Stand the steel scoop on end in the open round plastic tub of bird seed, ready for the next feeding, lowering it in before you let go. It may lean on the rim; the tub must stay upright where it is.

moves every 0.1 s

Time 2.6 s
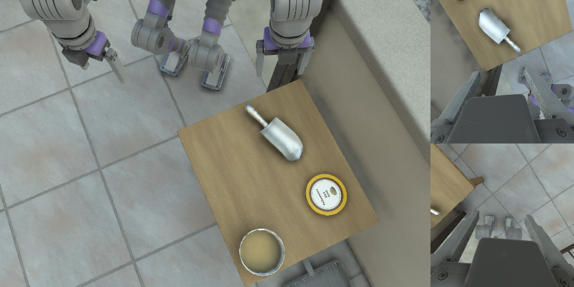C575 R442668334500600500407500536080e440569432 L537676337510600498401509494071e522560427

L495545490499482497484
L495545491499482497500
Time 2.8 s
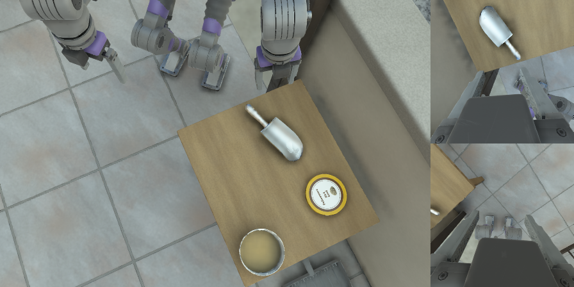C575 R442668335500600500407500536080e440569432 L536687335512599499403512480062e522562418

L496545491498482496492
L497545491498482496500
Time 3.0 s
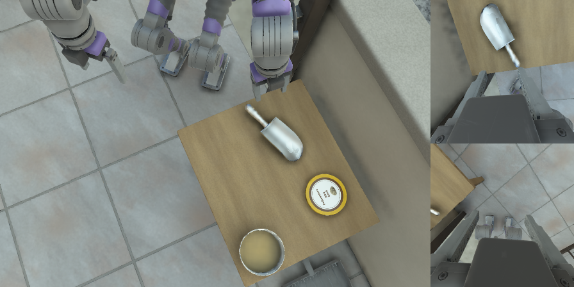C575 R442668335500600500407500536080e440569432 L535697333516599499407514466054e522565408

L497545492499482497496
L498545493499482497500
